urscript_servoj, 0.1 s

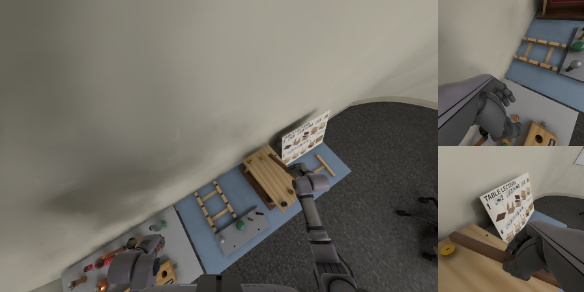R joints -11 23 95 14 -55 62, 421 -405 243, 12 41 -90, 66 -71 -24, 10, tips 15 33 124, 21 58 126, 5 58 125, -12 42 56, -28 39 51. L joints -60 -1 140 1 -75 1, 40 263 304, -53 -3 -85, -85 -1 53, 42, tips 15 -19 124, 23 -75 126, 5 -75 125, -11 -40 66, -27 -37 59. Torso joints 765. Base. Head 0 67. Camera 218 0 1074, 39 0 -92, 0 -100 0
servoj([-0.1900, 0.4005, 1.6617, 0.2524, -0.9533, 1.0785]) # right
rq_move(227) # right
set_thumb([0.015, 0.033, 0.124]) # right
set_index([0.021, 0.058, 0.126]) # right
set_middle([0.005, 0.058, 0.125]) # right
set_ring([-0.012, 0.042, 0.056]) # right
set_little([-0.028, 0.039, 0.051]) # right
servoj([-1.0484, -0.0206, 2.4435, 0.0103, -1.3097, 0.0104]) # left
rq_move(144) # left
set_thumb([0.015, -0.019, 0.124]) # left
set_index([0.023, -0.075, 0.126]) # left
set_middle([0.005, -0.075, 0.125]) # left
set_ring([-0.011, -0.040, 0.066]) # left
set_little([-0.027, -0.037, 0.059]) # left
set_torso([0.765])
set_base([0.000, 0.000, 0.0000])
set_head([-0.0003, 1.1685])

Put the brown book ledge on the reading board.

servoj([-0.0154, 0.3750, 1.3904, 0.2446, -0.8878, 1.1004]) # right
rq_move(255) # right
set_thumb([0.018, 0.055, 0.116]) # right
set_index([0.020, 0.043, 0.120]) # right
set_middle([0.005, 0.049, 0.120]) # right
set_little([-0.027, 0.039, 0.051]) # right
servoj([-1.0493, -0.0184, 2.4435, 0.0115, -1.3101, 0.0122]) # left
set_index([0.023, -0.076, 0.126]) # left
set_middle([0.005, -0.076, 0.126]) # left
set_base([0.000, 0.000, 0.0001])
set_head([0.0015, 1.1686])
